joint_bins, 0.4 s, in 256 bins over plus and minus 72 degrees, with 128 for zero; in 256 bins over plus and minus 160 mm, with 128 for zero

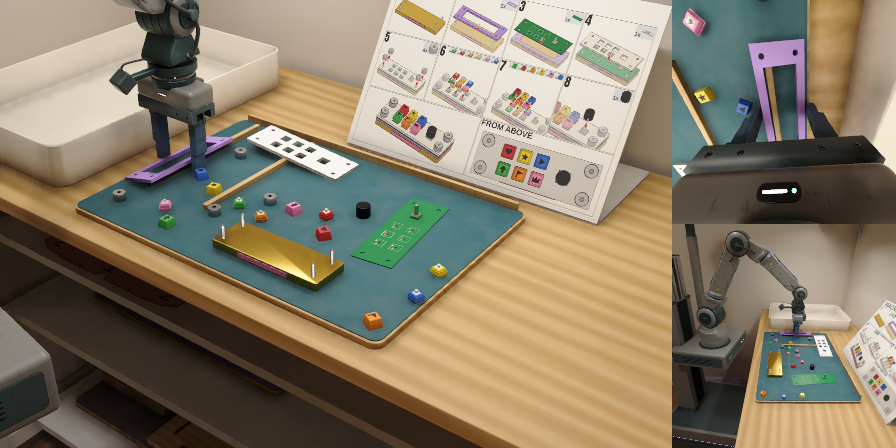R joints 4 21 16 113 -7 48 6, 501 73 804, -1 0 -100, -17 99 0, 63. Torso joints 344. Camera -167 -991 1428, 58 63 -52, 73 -68 0

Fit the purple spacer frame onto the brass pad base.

128 128 128 129 128 127 128 126 128
